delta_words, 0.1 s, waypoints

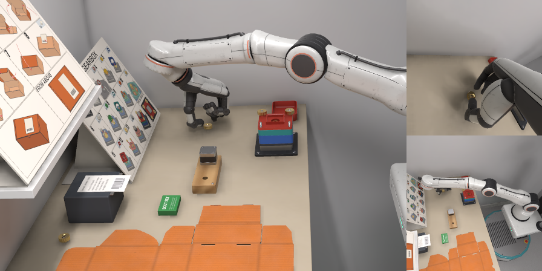R -60 861 1809, 2 100 1, 83 -2 55, 14, tips 24 41 154, 25 92 157, 9 61 105, -14 57 94, -30 55 84. Base. Camera 1677, -4 44 90, 100 9 0

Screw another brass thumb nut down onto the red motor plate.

R down 7 tipaway 0 close 1i500499500m500500500r500500500l500500500
